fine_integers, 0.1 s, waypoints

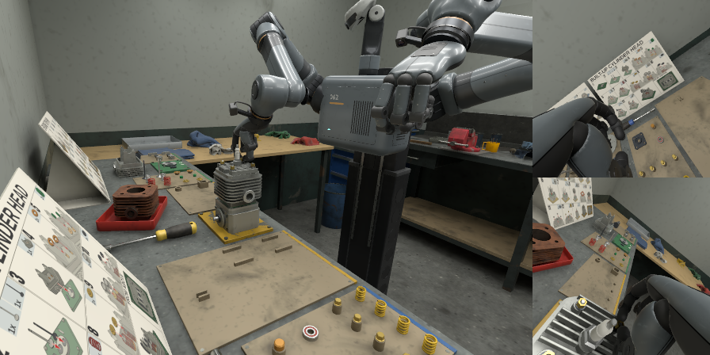R 505 -74 177, 0 -1 -100, -22 -97 1, 0, tips 16 35 107, 25 55 108, 6 45 64, -14 42 56. L 539 374 318, 0 0 -100, -100 0 0, 6, tips 17 -30 108, 25 -62 109, 6 -44 75, -13 -40 66. Base. Camera 977 584 379, -62 -73 -29, -77 64 4
50528,-7364,17739,31093,-3536,48,0,1562,3509,10658,2470,5533,10840,560,4484,6366,-1353,4249,5635,53869,37439,31810,-22235,22133,15,618,1725,-3048,10778,2534,-6242,10950,560,-4390,7459,-1310,-4007,6629,0,0,0

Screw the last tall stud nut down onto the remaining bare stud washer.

50682,-7492,17539,31275,-1111,60,0,1561,3408,10659,2470,5535,10842,560,4425,6411,-1341,4241,5634,53963,37457,31807,-22373,21996,47,687,1739,-3120,10693,2494,-6164,10940,560,-4328,7448,-1331,-4014,6567,5,3,8
